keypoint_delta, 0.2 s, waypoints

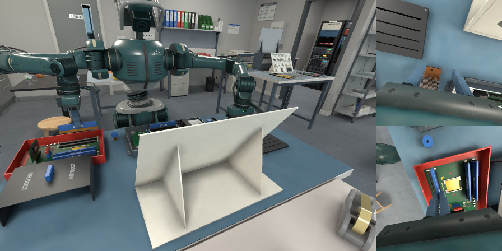R -410 320 620, 0 100 0, 43 0 -91, 5. L 229 362 691, -1 100 1, -90 0 -43, 63. Base. Camera 419, 2 44 90, 100 -5 0

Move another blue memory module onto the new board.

R538490516502500495498500504 L500501500 B500500500
